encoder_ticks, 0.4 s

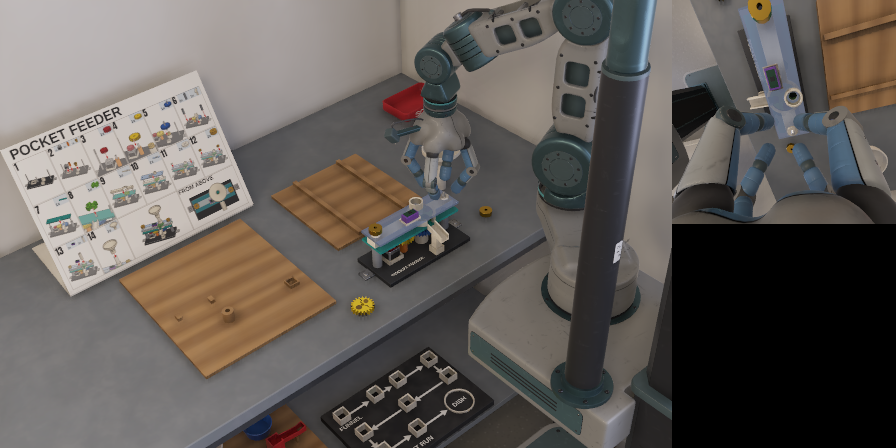R joints 35 -56 -9 136 -1 53 81, 426 -7 136, 0 1 -100, 50 -87 -1, 42, tips 0 -31 157, 30 0 157, 0 31 157, -30 0 157. Torso joints 564. Base. Camera -590 934 1148, 65 -44 -62, -61 -79 -8
2452,1412,1949,3591,2040,2650,2969,42,0,-31,157,30,0,157,0,31,157,-30,0,157,564,0,0,2048

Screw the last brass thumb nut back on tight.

2629,1393,2021,3597,2050,2578,2236,42,0,-31,157,30,0,157,0,31,157,-31,0,157,564,0,0,2048
